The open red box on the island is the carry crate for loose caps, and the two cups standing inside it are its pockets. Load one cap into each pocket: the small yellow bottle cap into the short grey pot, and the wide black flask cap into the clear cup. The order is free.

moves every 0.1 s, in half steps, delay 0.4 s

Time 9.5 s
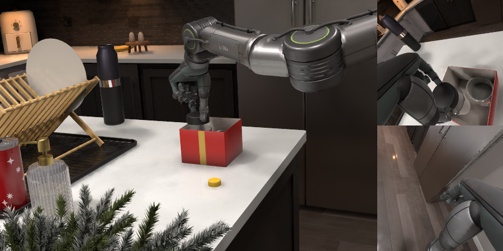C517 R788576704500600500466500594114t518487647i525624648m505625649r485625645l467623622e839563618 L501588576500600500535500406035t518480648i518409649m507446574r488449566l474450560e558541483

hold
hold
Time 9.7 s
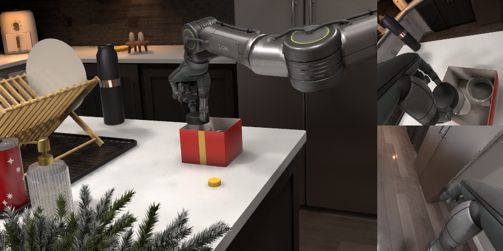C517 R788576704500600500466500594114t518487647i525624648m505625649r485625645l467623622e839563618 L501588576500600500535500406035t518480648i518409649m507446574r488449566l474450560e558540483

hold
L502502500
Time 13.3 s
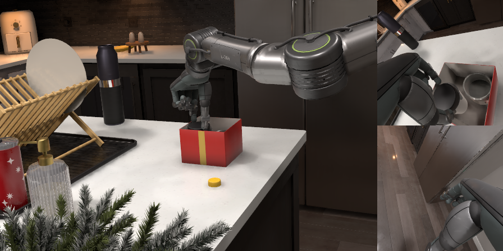C517 R788576704500600500466500594114t518487647i525624648m505625649r485625645l467623622e839563618 L502594577500600500535500406041t518485648i518404649m507448588r488453578l474454571e559544484

L517476410
L519490398t500497500i499503500
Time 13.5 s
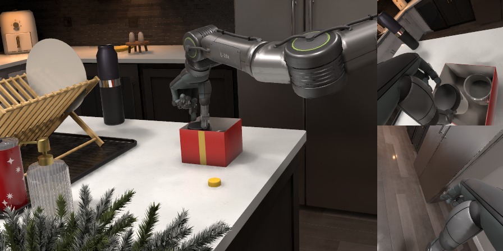C517 R788576704500600500466500594114t518487647i525624648m505625649r485625645l467623622e839563618 L502592577500600500535500406041t518485648i518404649m507448588r488452578l474454571e559544484

R502498498 L519500398t500495500i499505500
L517510400t500495500
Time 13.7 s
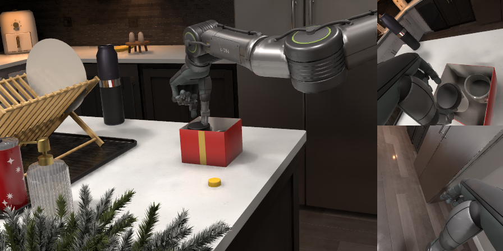C517 R788576704500600500466500594114t518487647i525624648m505625649r485625645l467623622e839563618 L502589574500600500535500406041t518485648i518404649m507448588r488452578l474454571e559541481

L518518402t500498500i500502500
R502500500 L518526402t500494499i501506499m500500498r500500498l501500499
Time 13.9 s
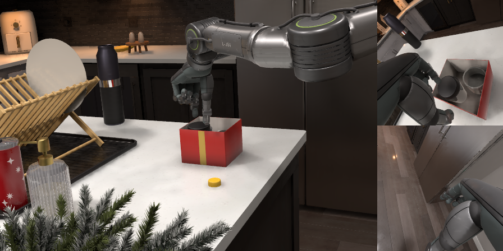C517 R788576704500600500466500594114t518487647i525624648m505625649r485625645l467623622e840563618 L503587566499600500535500406041t518485648i518404649m507448588r488452578l474454571e558534473

L518538404t500499500i500501500m500500501r500500501l501500500
L516552405t500497500i500505500m500500499r499500500
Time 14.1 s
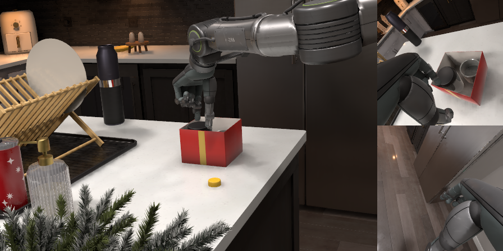C517 R788576704500600500466500594114t518487647i525624648m505625649r485625645l467623622e840563618 L505588557499600500535500406036t518482648i518408649m507448588r488452578l474454571e559526464

L516562417t500502501i500498501m500500501r500500501l500500501
L511566438
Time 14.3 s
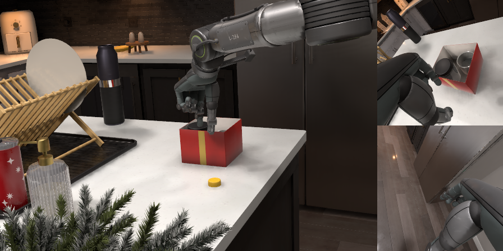C517 R788576704500600500466500594114t518487647i525624648m505625649r485625645l467623622e839563618 L506590549500600500535500406034t518480648i518409649m507448588r488452578l474454571e561518458

L508562460t500501500
L505550477
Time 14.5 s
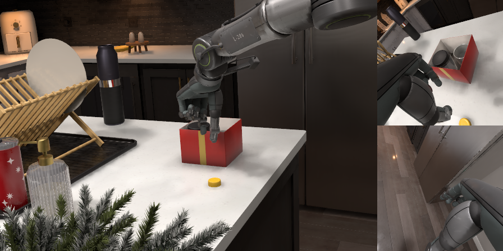C517 R788576704500600500466500594114t518487647i525624648m505625649r485625645l467623622e839563618 L507593541500600500535500406031t518478647i518411649m507448588r488452578l475454570e562510454

L504534489
hold
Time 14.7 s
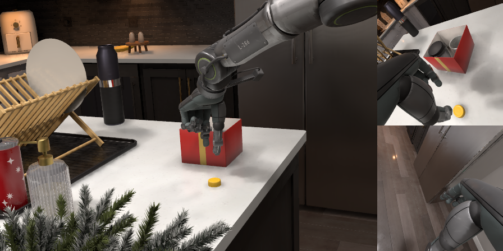C517 R788576704500600500466500594114t518487647i525624648m505625649r485625645l467623622e839563618 L508599534500600500535500406031t518479648i518411649m507448588r488452578l475454571e563508451

hold
hold
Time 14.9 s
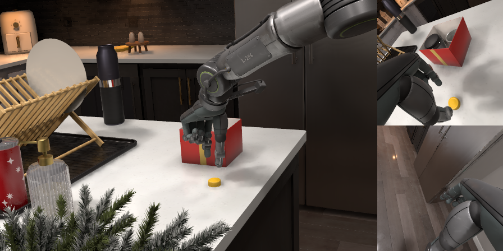C517 R788576704500600500466500594114t518487647i525624648m505625649r485625645l467623622e839563618 L509605531500600500535500406032t518479648i518410650m507448588r488452578l475454571e564513448

hold
L504506497t500496500i500505499
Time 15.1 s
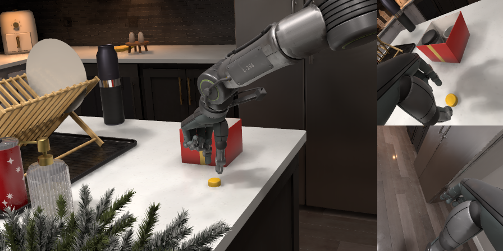C517 R788576704500600500466500594114t518487647i525624648m505625649r485625645l467623622e839563618 L509608531500600500535500406032t518479648i518410650m507448588r488452578l475454571e565517447

L502516498t500498500i500503499
L502528498t500494500i500507499m500500498r500500498l500500498
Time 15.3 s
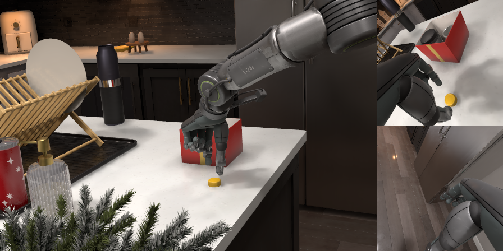C517 R788576704500600500466500594114t518487647i525624648m505625649r485625645l467623622e839563618 L509608531500600500535500406032t518479648i518410650m507448588r488452578l475454571e565518447

L502534498500502500500t500498500i500502500m500500501r499500500l501500500
L504532497t500499500i500500501m500500501l501500500
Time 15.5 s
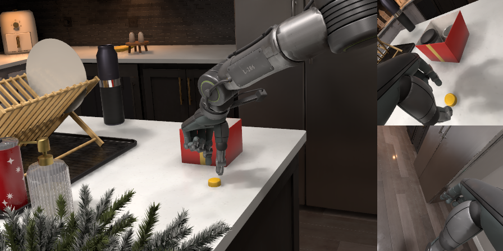C517 R788576704500600500466500594114t518487647i525624648m505625649r485625645l467623622e839563618 L509608530500600500535500406032t518479648i518410650m507448588r488452578l475454571e565518447

L504528497t500495499i500504499m500500499r500499500l500500499
L502518498t500499500i500501500m500499500r500500501l500500501
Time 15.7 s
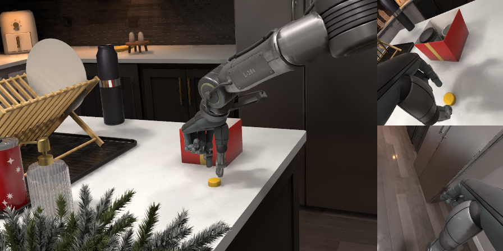C517 R788576704500600500466500594114t518487647i525624648m505625649r485625645l467623622e839563618 L509610530500600500535500406028t518477648i518413649m507448588r488452578l475454571e565520447

L501510496t500496499i500505499m500500499r500500499l500500499
L502502498t500502501i500498501m500500502r500500501l500500501
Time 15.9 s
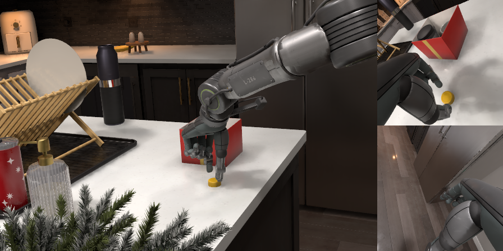C517 R788576704500600500466500594114t518487647i525624648m505625649r485625645l467623622e839563618 L509613530500600500534500406025t518474648i518415649m507449588r488452578l475454570e566525447

Lm500500501
hold
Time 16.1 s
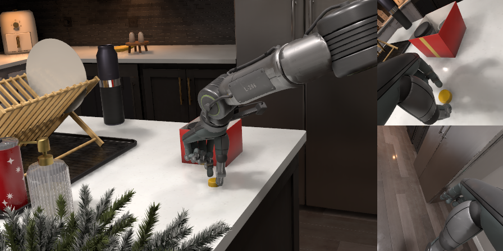C517 R788576704500600500466500594114t518487647i525624648m505625649r485625645l467623622e839563618 L509616530500600500534500406022t518472647i518416649m507448587r488452578l475454570e566528447

Lt500498500i499502500
Lt500494500i499506500
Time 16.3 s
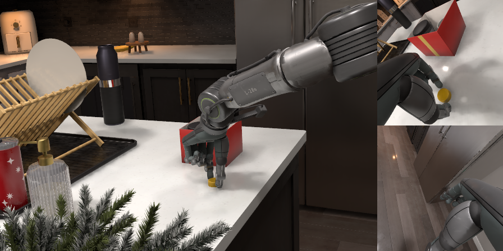C517 R788576704500600500466500594114t518487647i525624648m505625649r485625645l467623622e839563618 L509617530500600500534500406021t518471647i518417649m507448587r488452578l475454570e567530447

Lt500494500
Lt500495500i500506500
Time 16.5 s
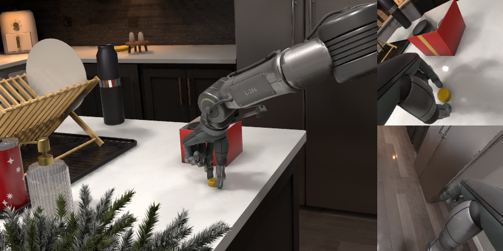C517 R788576704500600500466500594114t518487647i525624648m505625649r485625645l467623622e839563618 L509617530500600500534500406024t518474648i518415649m508448588r488452579l474454571e567530447

Lt500495500i500506500
Lt500497499i500504499
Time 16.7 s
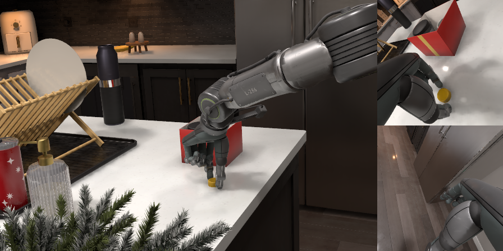C517 R788576704500600500466500594114t518487647i525624648m505625649r485625645l467623622e839563618 L509617530500600500534500406023t518473648i518416649m508448588r488452579l474454571e567530447

Lt500493498i501507498m500500498r500500498l501500498
Lt501490497i502511497m500500496r500500496l501499497
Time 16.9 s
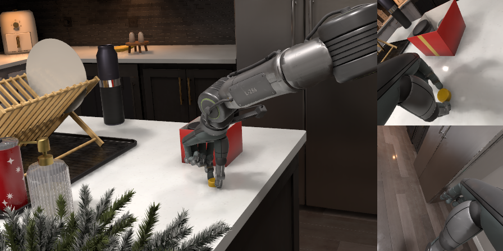C517 R788576704500600500466500594114t518487647i525624648m505625649r485625645l467623622e839563618 L509617530500600500534500406017t518468648i518420650m508448588r488452579l474454571e567530447

Lt501489497
Li502511497m500500496r500500496l501499497
